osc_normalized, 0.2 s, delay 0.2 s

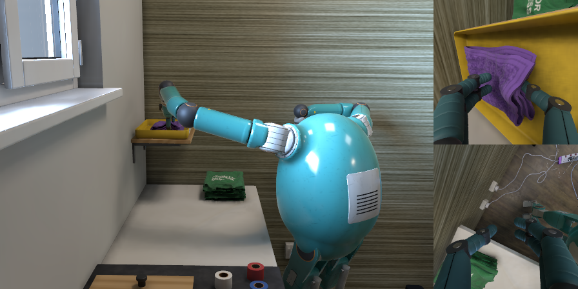R 363 -239 193, 0 0 -100, -100 -1 0, 29, tips 0 -24 145, 12 22 147, -12 22 147. L 650 332 368, 53 -34 -78, -63 45 -63, 46, tips 0 32 145, 12 -32 146, -12 -31 147. Base. Camera -1120 1261 702, 81 -55 -21, -56 -83 1

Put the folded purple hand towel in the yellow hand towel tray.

[0.000, 0.000, 0.000, 0.000, 0.000, 0.000, 0.54, 0.000, 0.000, 0.000, 0.000, 0.000, 0.000, 0.000, 0.000, 0.000, -0.010, 0.005, -0.013, 0.000, 0.000, 0.000, 0.50, 0.000, -0.024, 0.000, 0.000, 0.019, 0.000, 0.000, 0.020, 0.000, 0.000, 0.000, 0.000]
